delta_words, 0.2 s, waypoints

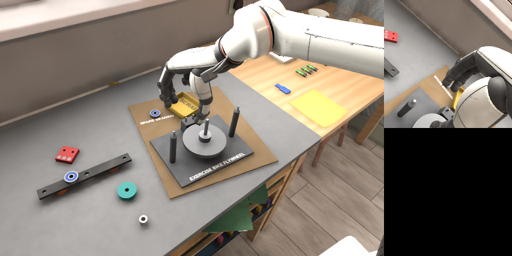R 16 476 548, -2 100 0, -74 -2 67, 73, tips 21 19 177, 34 113 178, 9 113 178, -14 57 94, -30 56 85. Base. Camera 641, 5 70 71, 100 -7 0

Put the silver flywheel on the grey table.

R right 46 away 6 cw 4 tipright 1 open 1t500499500i500500500m500499500r500500500l500500500 B500500500
